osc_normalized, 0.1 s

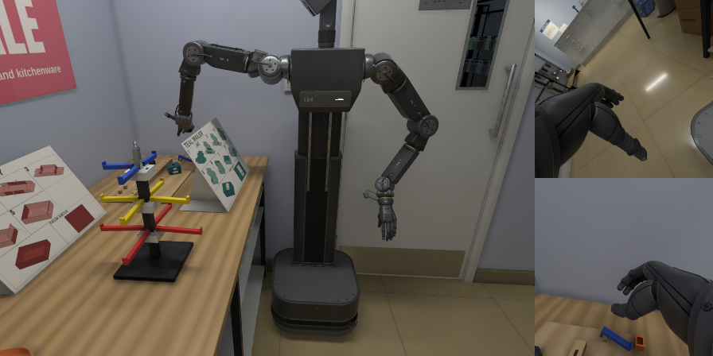R -154 -691 966, -33 -53 -78, -94 23 24, 23, tips 13 21 105, 20 57 106, 5 57 105, -8 34 55, -18 33 50. L 170 268 622, 0 0 -100, -100 0 0, 81, tips 13 10 103, 18 -89 104, 3 -90 105, -11 -90 102, -24 -88 86. Base. Camera 1383 -110 1386, -92 -9 -39, -9 100 -2

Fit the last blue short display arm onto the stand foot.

[-0.031, -0.011, -0.091, -0.001, -0.041, 0.016, 0.41, 0.000, 0.000, 0.000, 0.000, 0.000, 0.000, 0.000, 0.000, 0.000, 0.000, 0.000, 0.000, 0.000, 0.000, 0.000, 0.000, 0.000, 0.000, 0.000, 0.000, 0.000, -1.00, 0.000, 0.000, 0.000, 0.000, 0.000, 0.000, 0.000, 0.000, 0.000, 0.000, 0.000, 0.000, 0.000, 0.000, 0.000, 0.000, 0.000, 0.000]
